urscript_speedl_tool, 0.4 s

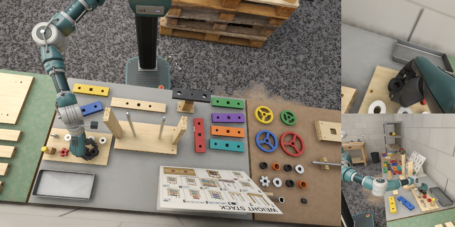R -265 896 124, 33 94 -9, -26 0 -97, 18, tips 15 23 124, 15 68 125, 7 43 66, -10 40 59, -21 40 54. Base. Camera 933, 10 93 34, 99 -10 0

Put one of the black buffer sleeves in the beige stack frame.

speedl(in_tool([0.059, -0.001, -0.127, 0.00, 0.00, 0.01]), a=5)
rq_move(248)
set_thumb([0.000, 0.000, 0.000])
set_index([0.000, 0.000, 0.000])
set_middle([0.000, 0.001, -0.004])
set_ring([-0.001, 0.002, -0.002])
set_little([-0.001, 0.002, -0.003])
set_base([0.000, 0.000, 0.000])
